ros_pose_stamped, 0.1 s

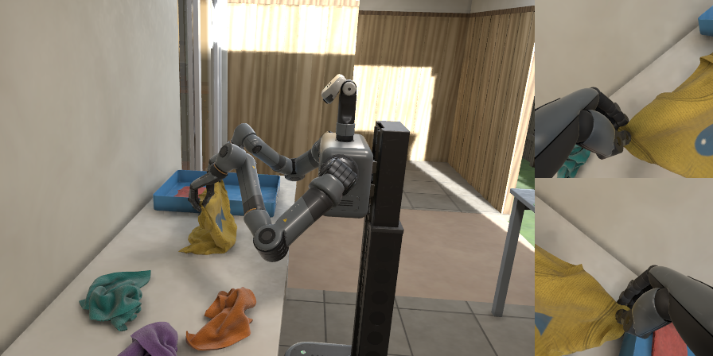R 538 -190 1011, 1 0 -100, 100 -1 1, 0, tips 18 45 120, 25 62 125, 6 60 125, -13 54 121. L 537 109 1008, 0 0 -100, -100 0 0, 0, tips 17 -46 120, 25 -60 125, 6 -59 125, -13 -52 121. Base. Camera 187 1628 1605, 8 -95 -30, -100 -9 3
right_pose: {position: {x: 0.5378, y: -0.1897, z: 1.0113}, orientation: {x: 0.710, y: 0.704, z: 0.002, w: 0.002}}
right_gripper: {position: 0.0000}
right_thumb: {thumb_x: 0.0183, thumb_y: 0.0446, thumb_z: 0.1204}
right_index: {index_x: 0.0248, index_y: 0.0615, index_z: 0.1250}
right_middle: {middle_x: 0.0056, middle_y: 0.0600, middle_z: 0.1249}
right_ring: {ring_x: -0.0132, ring_y: 0.0540, ring_z: 0.1211}
left_pose: {position: {x: 0.5365, y: 0.1087, z: 1.0081}, orientation: {x: 0.707, y: -0.707, z: -0.002, w: 0.001}}
left_gripper: {position: 0.0000}
left_thumb: {thumb_x: 0.0169, thumb_y: -0.0463, thumb_z: 0.1204}
left_index: {index_x: 0.0247, index_y: -0.0601, index_z: 0.1252}
left_middle: {middle_x: 0.0056, middle_y: -0.0585, middle_z: 0.1248}
left_ring: {ring_x: -0.0130, ring_y: -0.0520, ring_z: 0.1211}
base: {forward: 0.0000, left: 0.0000, turn_left: 0.000}

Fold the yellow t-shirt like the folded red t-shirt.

right_pose: {position: {x: 0.5319, y: -0.1898, z: 1.0351}, orientation: {x: 0.711, y: 0.704, z: 0.001, w: 0.001}}
right_thumb: {thumb_x: 0.0215, thumb_y: 0.0679, thumb_z: 0.1082}
right_index: {index_x: 0.0229, index_y: 0.0410, index_z: 0.1166}
right_middle: {middle_x: 0.0056, middle_y: 0.0487, middle_z: 0.1195}
right_ring: {ring_x: -0.0133, ring_y: 0.0540, ring_z: 0.1211}
left_pose: {position: {x: 0.5306, y: 0.1097, z: 1.0309}, orientation: {x: 0.707, y: -0.708, z: -0.003, w: 0.001}}
left_thumb: {thumb_x: 0.0213, thumb_y: -0.0695, thumb_z: 0.1080}
left_index: {index_x: 0.0227, index_y: -0.0384, index_z: 0.1160}
left_middle: {middle_x: 0.0056, middle_y: -0.0477, middle_z: 0.1197}
left_ring: {ring_x: -0.0132, ring_y: -0.0527, ring_z: 0.1211}
